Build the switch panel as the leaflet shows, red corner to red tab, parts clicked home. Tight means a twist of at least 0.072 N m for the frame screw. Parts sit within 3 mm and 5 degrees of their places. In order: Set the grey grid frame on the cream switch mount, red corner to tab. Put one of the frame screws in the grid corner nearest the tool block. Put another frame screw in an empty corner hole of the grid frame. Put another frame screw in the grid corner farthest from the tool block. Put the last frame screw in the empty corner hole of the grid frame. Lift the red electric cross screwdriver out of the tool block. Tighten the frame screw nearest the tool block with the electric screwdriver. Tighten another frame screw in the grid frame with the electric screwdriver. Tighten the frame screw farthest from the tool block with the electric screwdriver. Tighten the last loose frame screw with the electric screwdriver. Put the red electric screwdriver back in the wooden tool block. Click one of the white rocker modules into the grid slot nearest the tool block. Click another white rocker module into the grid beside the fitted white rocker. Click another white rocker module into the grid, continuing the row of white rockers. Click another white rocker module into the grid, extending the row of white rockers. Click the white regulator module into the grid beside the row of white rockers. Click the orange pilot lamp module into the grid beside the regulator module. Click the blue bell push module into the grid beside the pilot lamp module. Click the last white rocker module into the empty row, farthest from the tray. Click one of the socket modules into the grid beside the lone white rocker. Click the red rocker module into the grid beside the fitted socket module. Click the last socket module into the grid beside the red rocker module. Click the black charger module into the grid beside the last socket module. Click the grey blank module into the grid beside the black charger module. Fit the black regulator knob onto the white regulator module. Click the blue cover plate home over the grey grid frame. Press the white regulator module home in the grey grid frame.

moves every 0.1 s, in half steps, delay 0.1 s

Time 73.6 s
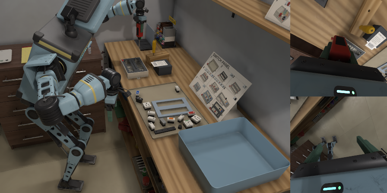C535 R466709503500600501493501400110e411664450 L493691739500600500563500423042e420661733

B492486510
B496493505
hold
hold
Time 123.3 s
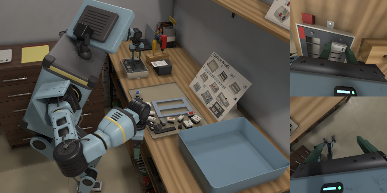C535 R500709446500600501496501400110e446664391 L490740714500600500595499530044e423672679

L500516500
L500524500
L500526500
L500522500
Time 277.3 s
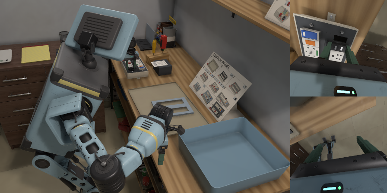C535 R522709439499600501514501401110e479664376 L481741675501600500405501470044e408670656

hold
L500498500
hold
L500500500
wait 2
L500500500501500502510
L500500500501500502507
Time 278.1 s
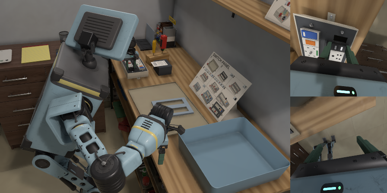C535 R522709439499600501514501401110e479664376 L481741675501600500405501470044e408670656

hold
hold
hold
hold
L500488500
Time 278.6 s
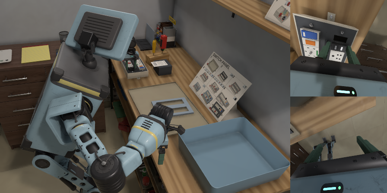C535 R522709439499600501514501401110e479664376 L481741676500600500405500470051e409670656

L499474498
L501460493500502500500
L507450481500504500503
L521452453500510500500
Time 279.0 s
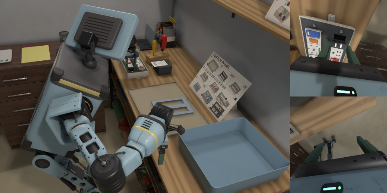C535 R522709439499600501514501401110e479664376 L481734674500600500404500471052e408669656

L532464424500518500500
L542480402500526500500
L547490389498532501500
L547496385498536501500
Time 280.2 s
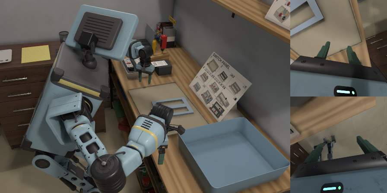C535 R522709439499600500514501401110e479664376 L509727605500600500408500540054e445681652

L547502385500534500500e606516444
L547502385500534500500e601510437
L547500385499534498500
L546500383497536499500
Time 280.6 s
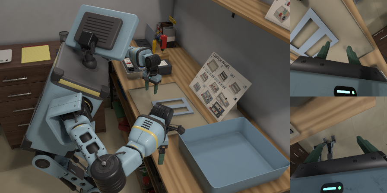C535 R522709439499600500514501401110e479664376 L519727579500600501422499563054e469686639

L546502383498536501500
L547504385500534500500
L548506387499534498500
L542516393499532498500
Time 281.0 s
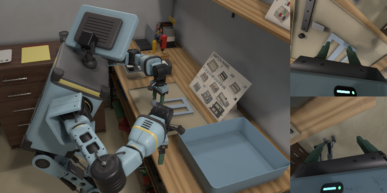C535 R522709439499600500514501401110e479664376 L529728553499600500442499581054e487687620

L535530407499526498500e542502418
L525542438499514498500
L515550469499506498500
L506544489
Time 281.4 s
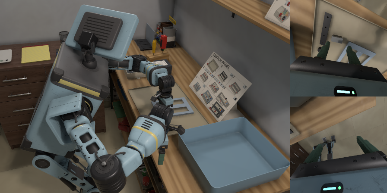C535 R522709439499600501514501401110e479664376 L535735536500600501456499590054e496689602

L502530499
L501516502
hold
hold
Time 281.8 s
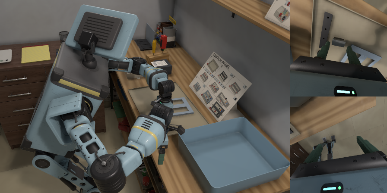C535 R522709439499600501514501401110e479664376 L536741535500600500456500590054e496692600

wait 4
L499508498
L497518499501500502500
L497526499
L499526498
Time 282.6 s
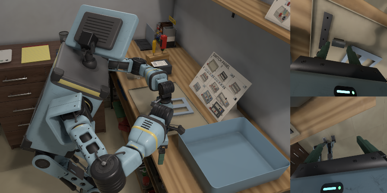C535 R522709439499600501514501401110e479664376 L535743535500600500456500590054e496693600

L499520498
L500512500
L500506500
hold
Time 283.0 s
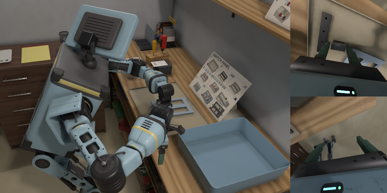C535 R522709439499600501514501401110e479664376 L535747535499600500456499590054e495695600

hold
L500500500500500500460
L500500500500500500460
L500500500500500500460
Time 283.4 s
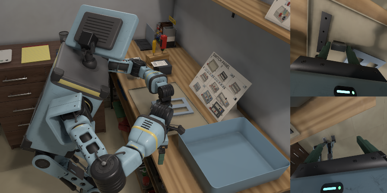C535 R522709439499600501514501401110e479664376 L535747535500600500456499590045e495696600

L500500500500500500490
L500500500500500500490
L500500500500500500490
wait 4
L500488500
L500472500
L501448502
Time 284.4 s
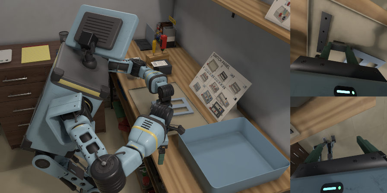C535 R522709439499600501514501401110e479664376 L535746535499600500456499590044e495695600

L500432504
L498430521500496500500
L495440544500490500500
L492456580500480500500e475476566
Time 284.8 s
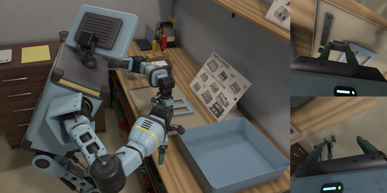C535 R522709439499600501514501401110e479664376 L535733537500600500455500589044e496689602

L488470611500470500500e460482586
L483482624499466503500e448490589
L480488627501464502500
L478492626500462500500
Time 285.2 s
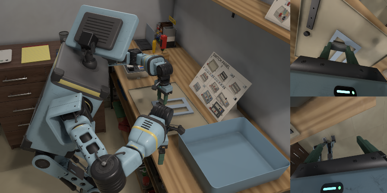C535 R522709439499600501514501401110e479665376 L533726558500600500438500578044e488685619

L473492626500464500500
L469490626501464502500
L464490626501464502500
L461492623503464501500e413482561
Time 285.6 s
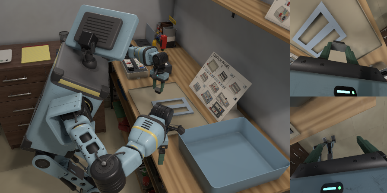C535 R522709439499600501514501401110e479664376 L527724586500600500418500558044e472684637

L456492621503464501500e410478554
L450490619500462500500
L448490618500464500500
L442492616500464500500
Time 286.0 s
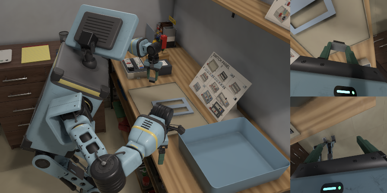C535 R522709439500600501514501401110e479664376 L518721613500600500405500532044e452680650

L437490614501464502500
L434490611503464501500
L432490607502464499500
L427492605500462500500
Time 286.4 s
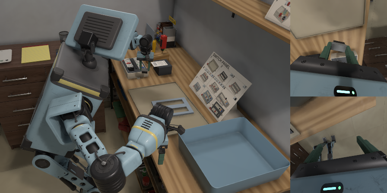C535 R522709439499600501514501401110e479664376 L505720639500600500400500505044e431676656

L424494604501464502500
L427504596501468502500
L436518581500474500500
L457538556502484499500
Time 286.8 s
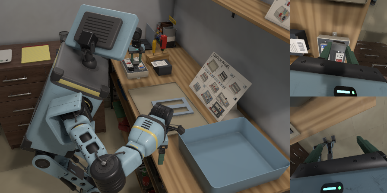C535 R522709439499600501514501401110e479664376 L489719662499600500402499478044e413670656

L476550530502492499500e480502500
L491544513
L497530503
L500518500
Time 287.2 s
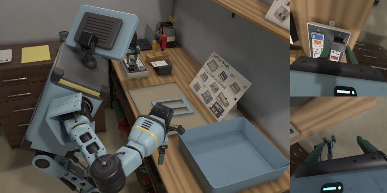C535 R522709439499600501514501401110e479665376 L483728670500600500405500470044e408670656

hold
hold
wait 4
L497506499
L497514499
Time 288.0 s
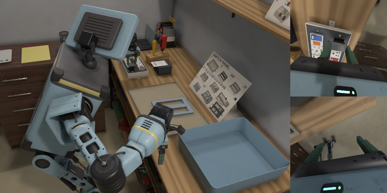C535 R522709439499600501514501401110e479664376 L483730670500600500405500470044e408670656

L498522501
L500524500
L500524500
L500522500
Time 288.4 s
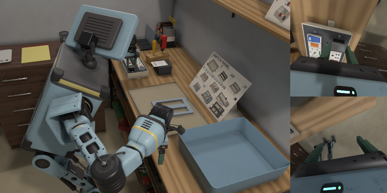C535 R522709439499600501514501401110e479664376 L482734670500600500405500470044e408670656

L500520500
L500518500
L500514500
L500512500
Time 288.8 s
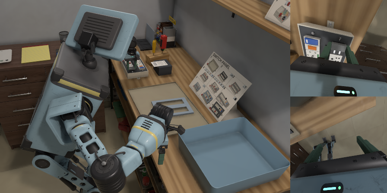C535 R522709439499600501514501401110e479664376 L483739670500600500405500470044e408670656

hold
hold
L497514499
L497524499
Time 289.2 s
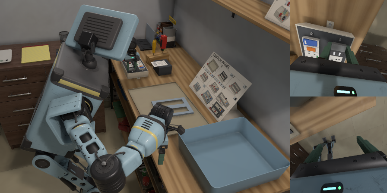C535 R522709439499600501514501401110e479664376 L483740670500600500405500470044e409670656

L497526499
L497522499
L497510499
L497498499
